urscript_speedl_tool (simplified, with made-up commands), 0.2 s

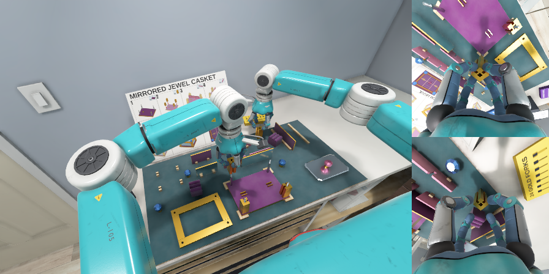R 186 524 617, 0 100 -1, 94 1 35, 38, tips 0 -26 123, 25 0 123, 0 26 123, -26 0 123. L 40 456 369, 5 100 2, 32 1 -95, 16, tips 0 14 123, 15 0 123, 0 -15 123, -15 0 123. Base. Camera 611, -6 68 73, 100 9 0

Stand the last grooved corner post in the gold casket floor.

right: speedl(in_tool([0.002, 0.000, 0.007, 0.00, 0.00, 0.00]), a=5)
right: rq_move(178)
right: set_thumb([0.000, 0.000, 0.000])
right: set_index([0.000, 0.000, 0.000])
right: set_middle([0.000, 0.000, 0.000])
right: set_ring([0.000, 0.000, 0.000])
left: speedl(in_tool([-0.001, 0.005, 0.003, 0.00, 0.00, 0.00]), a=5)
left: rq_move(252)
left: set_thumb([0.000, 0.000, 0.000])
left: set_index([0.000, 0.000, 0.000])
left: set_middle([0.000, 0.000, 0.000])
left: set_ring([0.000, 0.000, 0.000])
set_base([0.000, 0.000, 0.00])
